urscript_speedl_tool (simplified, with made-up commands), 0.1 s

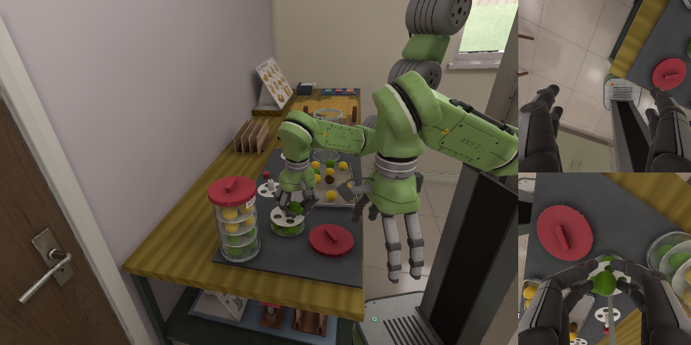R 66 506 661, -1 99 11, -98 1 -22, 15, tips 18 -16 144, 18 15 144, -18 24 146, -18 -24 146. L 193 388 396, 0 100 0, -13 0 99, 126, tips 18 74 147, 18 -74 147, -18 -74 147, -18 74 147. Base. Camera 632, -4 50 87, 100 8 0

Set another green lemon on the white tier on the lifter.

right: speedl(in_tool([-0.012, 0.021, 0.078, -0.03, -0.06, 0.03]), a=5)
right: rq_move(225)
right: set_thumb([0.000, 0.000, 0.000])
right: set_index([0.000, 0.000, 0.000])
right: set_middle([0.000, 0.000, 0.000])
right: set_ring([0.000, 0.000, 0.000])
left: speedl(in_tool([0.000, 0.000, 0.000, 0.00, 0.00, 0.00]), a=5)
left: rq_move(0)
left: set_thumb([0.000, 0.000, 0.000])
left: set_index([0.000, 0.000, 0.000])
left: set_middle([0.000, 0.000, 0.000])
left: set_ring([0.000, 0.000, 0.000])
set_base([0.000, 0.000, 0.00])
